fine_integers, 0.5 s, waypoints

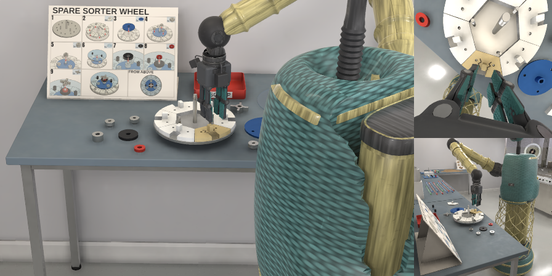R 631 -146 111, 0 -1 -100, -13 -99 1, 30. Base. Camera -723 932 958, 69 -54 -47, -61 -79 2
63068,-14611,11102,31271,-1967,-19,3039,0,0,0

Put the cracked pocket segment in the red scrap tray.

62999,-14620,6157,31275,-1971,-13,3039,-4,0,-5
